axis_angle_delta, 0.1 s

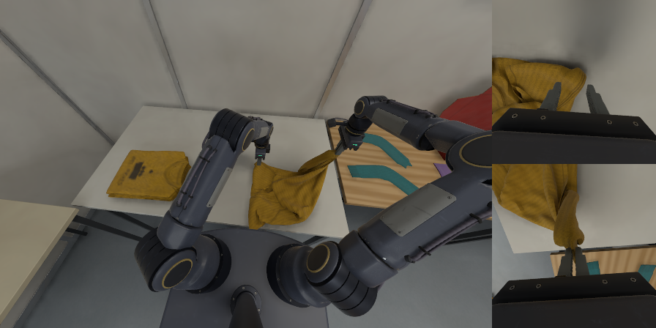R 520 -345 239, 0 0 -100, 100 -1 0, 5. L 558 -15 81, 0 1 -100, 100 -1 0, 45. Base. Head 6 56. Camera 45 5 795, 55 6 -83, 10 -100 0

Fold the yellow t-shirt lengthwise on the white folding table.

right position: 0.0 0.0 0.0; rotation: -0.29 -0.23 0.93 0.1; gripper: 0.0
left position: 0.0 0.0 -0.3
